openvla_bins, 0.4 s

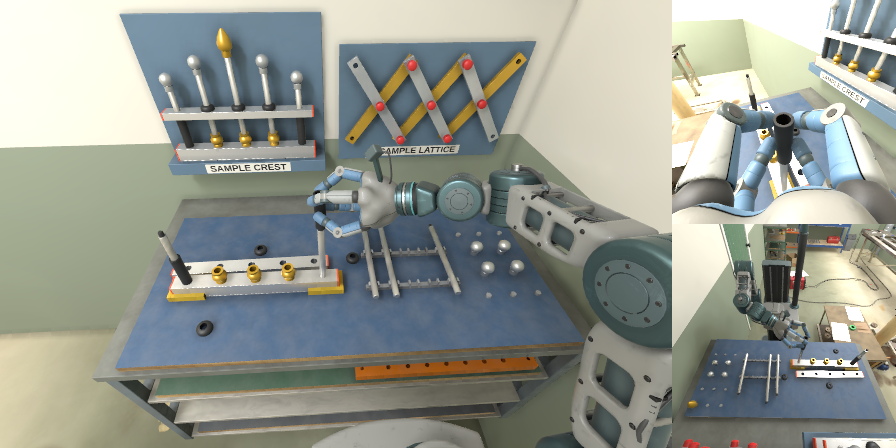R -29 -42 612, -89 1 45, 45 9 89, 34, tips 0 -26 156, 25 0 156, 0 26 157, -26 0 157. Base. Head -4 43. Camera 683, 0 -73 -68

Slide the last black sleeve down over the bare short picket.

128 134 134 128 128 128 30 128 128 128 128 128 128 128 128 128 128 128 128 128 128 128 128 128
